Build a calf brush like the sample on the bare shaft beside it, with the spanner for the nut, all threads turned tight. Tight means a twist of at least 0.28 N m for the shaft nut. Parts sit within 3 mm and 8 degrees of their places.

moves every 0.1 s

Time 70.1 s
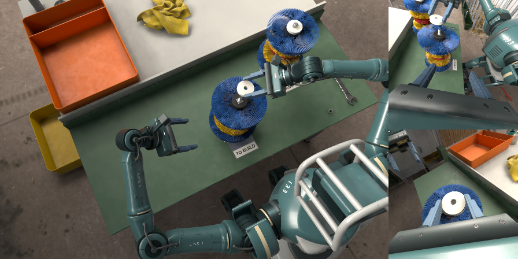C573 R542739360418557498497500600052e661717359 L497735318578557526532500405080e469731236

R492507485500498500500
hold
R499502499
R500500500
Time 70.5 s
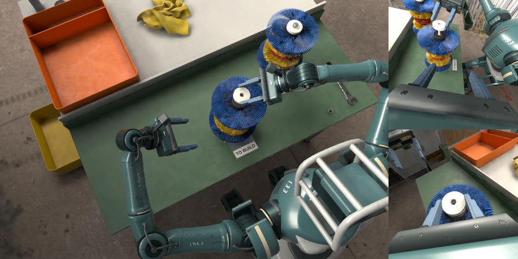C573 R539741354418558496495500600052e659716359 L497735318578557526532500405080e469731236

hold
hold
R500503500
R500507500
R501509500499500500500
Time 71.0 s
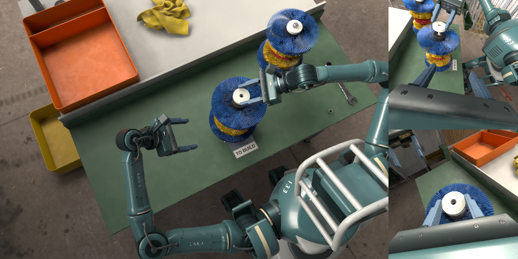C573 R539743354418558496495500600052e659717360 L497735318578557526532500405080e469731236

R501508500
R500505500
hold
hold
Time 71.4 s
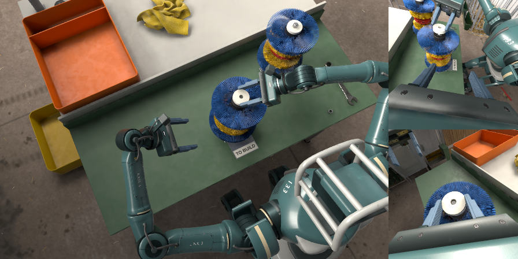C573 R539745354418558495495501600052e659718360 L497735318578557526532500405080e469731236

hold
R500501500
R500504500
R500507500
R500508500
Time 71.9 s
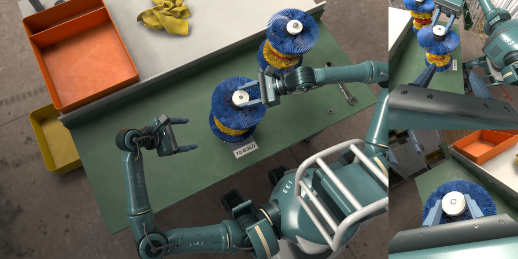C573 R539747354418558495495501600052e659718360 L497735318578557526532500405080e469731236

R500509500
R500509501
R501508501
R501505500
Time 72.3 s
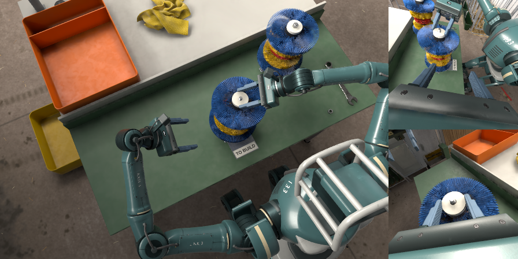C573 R539750354418557495495501600052e659719361 L497735318578557526532500405080e469731236

hold
R500504500
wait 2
R500502500500500500527
R500501500
hold
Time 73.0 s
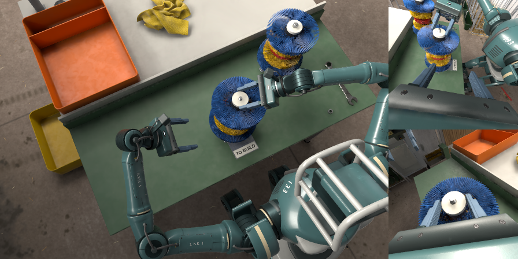C573 R539750354418557495495501600063e659720361 L497735318578557526532500405080e469731236

R501498500
R506495500
R514492501500500499500
R527489502500499498500
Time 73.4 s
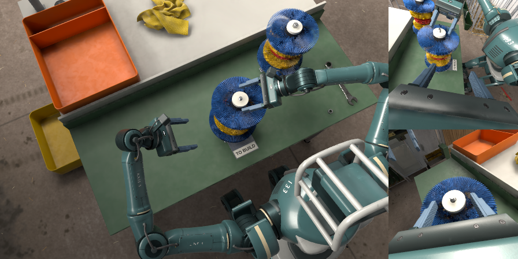C573 R542748354418557495495501600079e662720360 L497735318578557526532500405080e469731236

R540490503500498497500
R549497504501497495500e540510491
R551505505501497492500
R551514505501497491500
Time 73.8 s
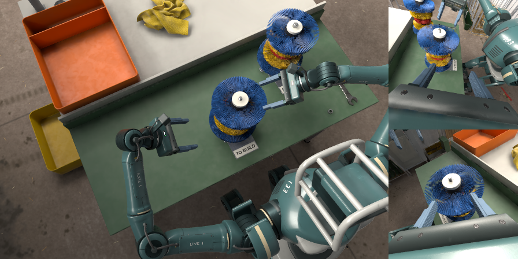C573 R561747356423563493492501600079e678724357 L497734318578557526532500405080e469731236

R550520505501496490500
R549525506501495489500
R547527506502495489500
R547529506502496489500
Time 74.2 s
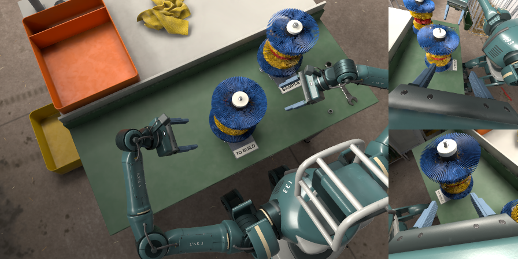C573 R580755357432572490486501599079e691733352 L497735318578557526532500405080e468731236

R546531507502496488500
R544532508502495488500e521514486
R544533508503495488500e519513485
R544533508503496488500
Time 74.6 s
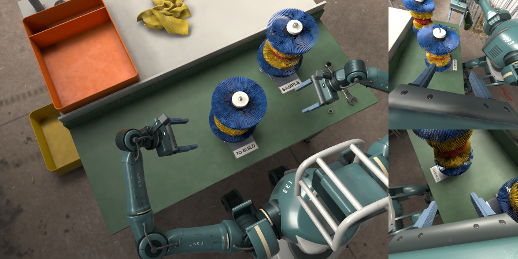C573 R599768360445583488480501598079e701740345 L497735318578557526532500405080e468731236

R544534508503496488500
R542534508503496489500
R542534508503496490500
R542534508503496490500
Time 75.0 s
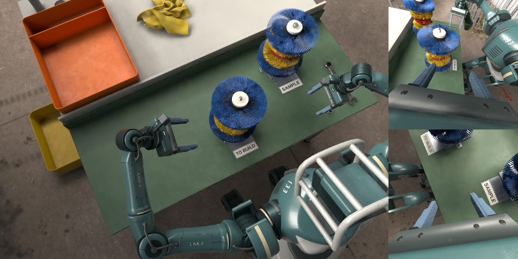C573 R620784363462592489473501596079e708747338 L497735318578557526532500405080e469731236

R542534508503496491500
R542534508503497491500
R542533507503497492500
R538530506503497492500
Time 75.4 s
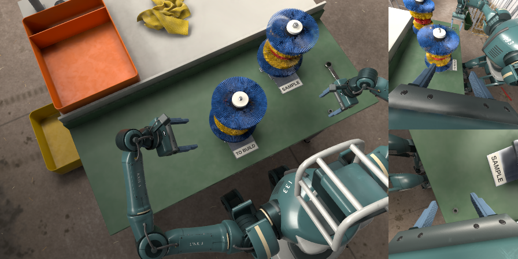C573 R638798365474596491468501595079e714754328 L497735318578557526532500405080e469731236

R532525505503498493500
R522518504502499495500
R514511503
R507505502501500499500
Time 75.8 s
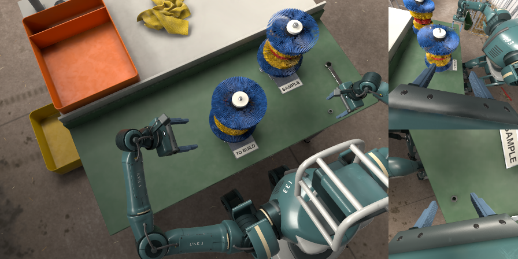C573 R649807367481598493466501594079e717757323 L497735318578557526532500405080e469731236

hold
hold
hold
hold
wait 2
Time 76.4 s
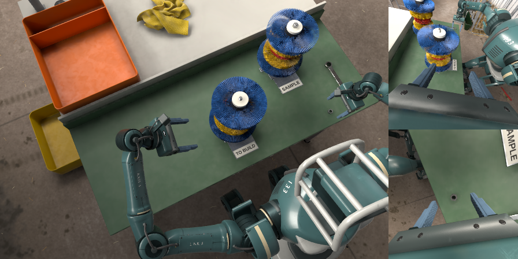C573 R649807367481598493466500594079e717757322 L497735318578557526532500405080e469731236

R500506500501498497461
R501513500503496494500
R502518500504493490500
R503519500505492488500
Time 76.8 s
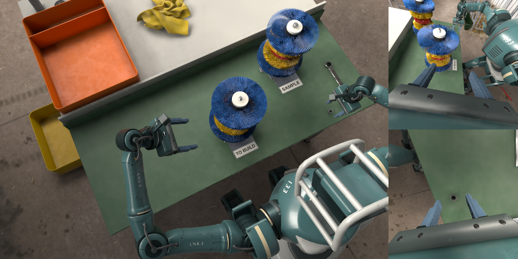C573 R650813367492600496459500591053e716756325 L497735318578557526532500405080e469731236

R502520500505494490500
R501519500503497494500
R500514500
R500507500
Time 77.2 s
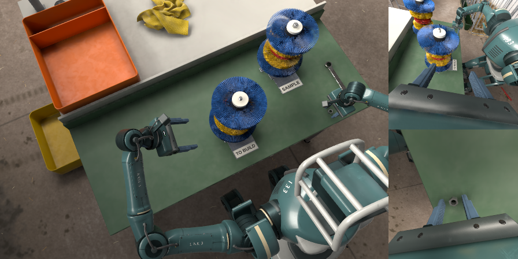C573 R650819367500600500455501589041e714755329 L497735318578557526532500405080e469731236

R500503500
R500502500
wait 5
R500501500500500500474
R499500500
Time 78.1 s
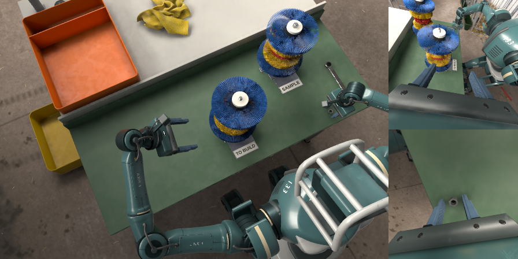C573 R650819367501600499455501589038e714755329 L497735318578557526532500405080e469731236

hold
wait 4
R500500500500500500496
hold
hold
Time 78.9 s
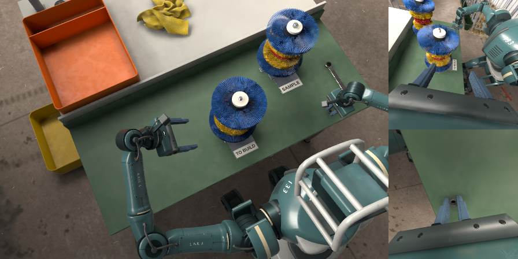C573 R650819367501600499455501589018e714755329 L497735318578557526532500405080e469731236

R499492500500499500500
R496484499500497500500
R486474498500492500500
R476466497500487500500
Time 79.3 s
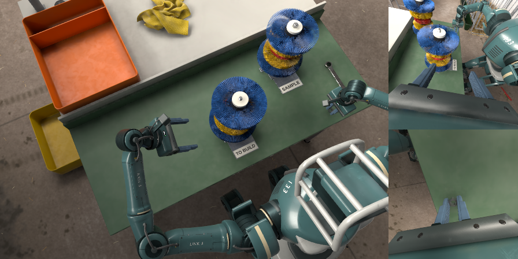C573 R648813367501600500450501587018e713754331 L497735318578557526532500405080e469731236

R468463495500482500500e482483526 Le500501500
R463464494500479500500
R461465494500478500500
R459467493499477500500
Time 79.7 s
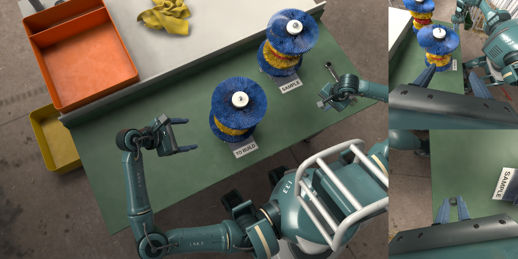C573 R632797365501600500427501569018e704745343 L497735318578557526532500405080e468731236

R460467493500477501500
R460466493500477501500
R461466493500477501500
R462466492500476500500
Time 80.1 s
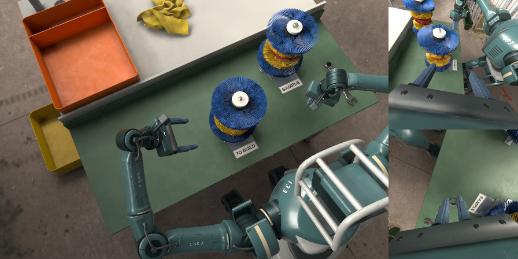C573 R615783362500600500408500540018e689734354 L497735318578557526532500405080e468731236

R462465492500476500500e462473513
R461465492500477500500e461473510
R462466493500478501500e460478508
R462466493500477501500e461480506
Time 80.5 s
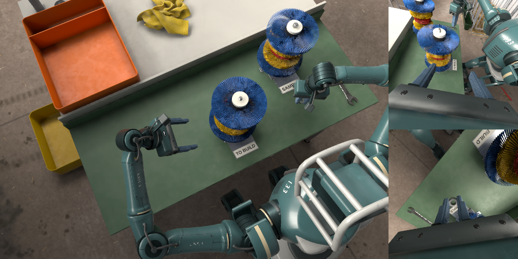C573 R599768360500600500400500506018e673724359 L497735318578557526532500405080e468731236

R461467493500477500500e459481504
R459468493500477500500e456482501
R458470494500476500500e456485499
R457472494500476501500e454487497
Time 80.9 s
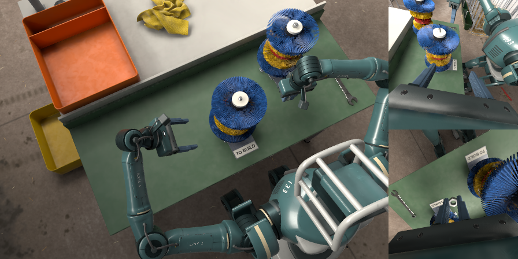C573 R581754357501600500404501471018e654716360 L497735318578557526532500405080e468731236

R455474494500475501500e452489494
R454478495500475500500e452486488
R452481496501475500500e452485483
R451484496501475501500e450491482
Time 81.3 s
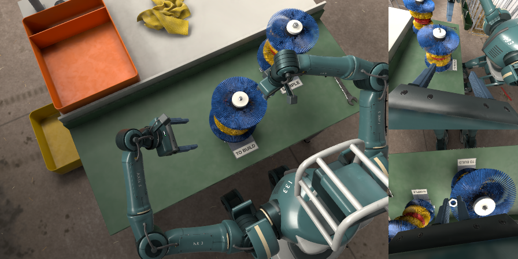C573 R561744355501600499421500438018e632710355 L497735318578557526532500405080e468731236

R451490496500476501500e451499482
R454496497500478501500
R466503499501483501500
R481507500501490501500
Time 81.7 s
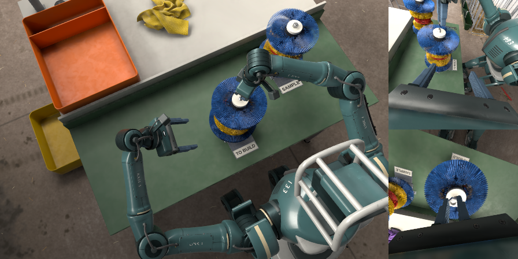C573 R543741354501600500445500417018e613711349 L497735318578557526532500405080e468731236

R493506501
hold
R500500500500500500500
hold
R500500500
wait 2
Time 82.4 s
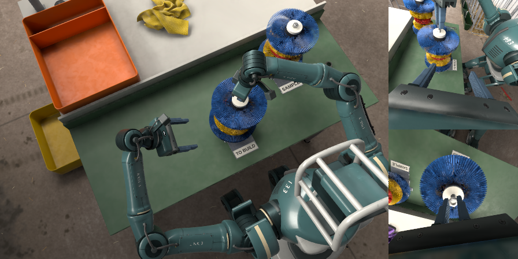C573 R541743354500600500448500415018e611712348 L497735318578557526532500405080e468731236

R500503500
R501506500
R501506500
R500504500
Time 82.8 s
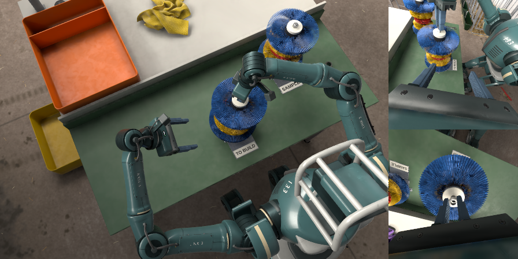C573 R541745354500600500448500415018e612712349 L497735318578557526532500405080e468731236

R500503500
R499503501
R499502501
R499503501
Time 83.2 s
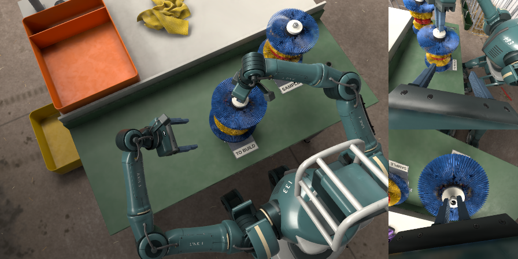C573 R541746354500600500448500415018e612713350 L497735318578557526532500405080e468731236

R500505501
R501507501
R501504500
R501502501
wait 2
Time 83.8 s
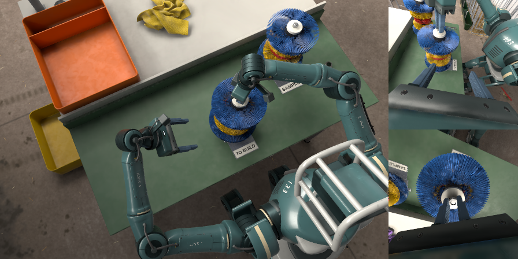C573 R540747354500600500448500415018e612714350 L497735318578557526532500405080e468731236

R500502501500525500500
R500502500499550499500
R500502500499560499500
R500501501499560500500e503490494
